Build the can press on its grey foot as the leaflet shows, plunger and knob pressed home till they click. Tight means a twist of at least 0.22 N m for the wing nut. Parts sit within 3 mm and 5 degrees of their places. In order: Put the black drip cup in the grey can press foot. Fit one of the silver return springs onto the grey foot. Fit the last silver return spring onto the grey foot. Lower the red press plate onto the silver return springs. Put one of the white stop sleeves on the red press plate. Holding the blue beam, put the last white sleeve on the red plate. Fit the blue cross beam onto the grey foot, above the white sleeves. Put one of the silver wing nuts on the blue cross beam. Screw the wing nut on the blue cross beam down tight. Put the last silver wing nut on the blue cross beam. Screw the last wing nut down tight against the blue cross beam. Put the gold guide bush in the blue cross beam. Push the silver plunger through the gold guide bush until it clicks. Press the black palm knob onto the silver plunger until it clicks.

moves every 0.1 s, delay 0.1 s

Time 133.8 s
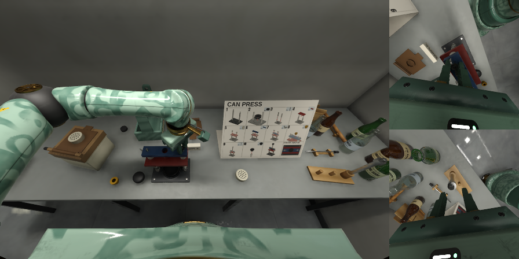C553 R676608302500600500450500413038e636540243 L487613312500600500433500426017e416552304 E500552

hold
L500499500501503499529
hold
hold
hold
L500500500500501500500
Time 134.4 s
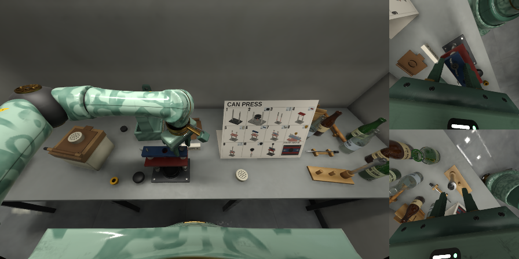C553 R676608302500600500450500413038e636540243 L487613313500600501431501427046e416552304 E500552

hold
L500493499
L500482499
L497474501
L493470502
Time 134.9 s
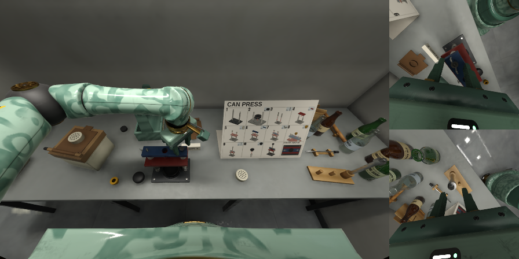C553 R676608302500600500450500413038e636540243 L487609312500600501431501428046e416549304 E500552

L482474508500501500500
L467482515
L455489521500502500497
L448492525500503500500e461503480
L445492526500503500500e463504478
